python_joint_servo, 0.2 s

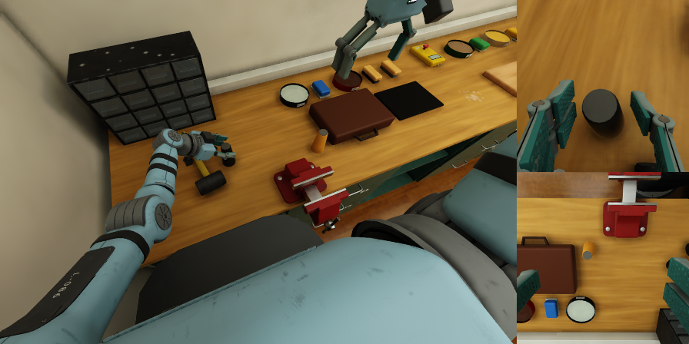R joints -19 147 91 146 -70 1, 378 -386 429, 0 0 -100, 0 100 0, 120. L joints 46 -16 33 32 -60 -81, 540 -84 93, 23 -67 -70, -97 -23 -10, 60. Torso joints 477. Camera 83 -25 691, 46 -19 -87, -37 -93 0
right.servo_j([-0.327, 2.559, 1.592, 2.555, -1.227, 0.012])
right.gripper.move(0.120)
left.servo_j([0.808, -0.282, 0.576, 0.561, -1.054, -1.415])
left.gripper.move(0.060)
torso.move(0.477)

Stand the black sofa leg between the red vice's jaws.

right.servo_j([-0.324, 2.559, 1.595, 2.555, -1.226, 0.014])
left.servo_j([0.709, -0.264, 0.862, 0.520, -1.233, -1.336])
